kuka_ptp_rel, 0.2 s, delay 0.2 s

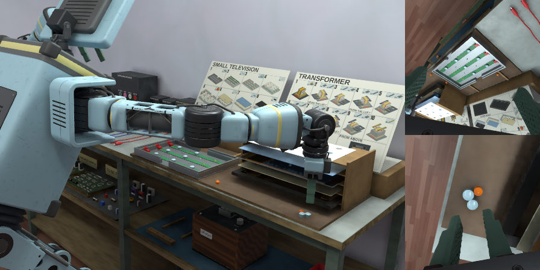R joints 118 73 -87 44 89 -89 31, 454 -737 872, 0 0 -100, 87 50 0, 27. L joints 145 59 -64 119 127 -93 16, 368 191 1174, 17 -45 -88, 86 50 -9, 110. Torso joints 355. Base. Camera -547 -1266 1353, 70 66 -28, 69 -72 3

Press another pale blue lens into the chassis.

R: PTP_REL {A1 -2.33, A2 -0.28, A3 0.18, A4 -0.36, A5 1.01, A6 1.92, A7 -0.16}
